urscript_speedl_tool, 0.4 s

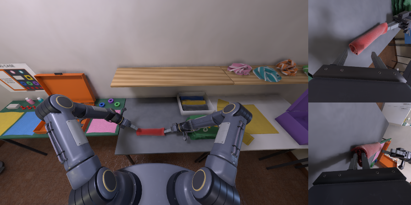R 97 805 392, -82 58 3, -55 -76 -35, 12. L -167 752 402, 63 78 -4, 67 -56 -48, 74. Base. Head 0 48. Camera 844, 0 74 67, 100 0 0

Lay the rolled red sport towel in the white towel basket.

speedl(in_tool([0.000, 0.000, 0.000, 0.00, 0.00, 0.00]), a=5) # right
rq_move(229) # right
speedl(in_tool([0.050, 0.070, 0.039, 0.42, -0.35, 1.53]), a=5) # left
rq_move(66) # left
set_base([0.000, 0.000, 0.000])
set_head([0.00, 0.00])
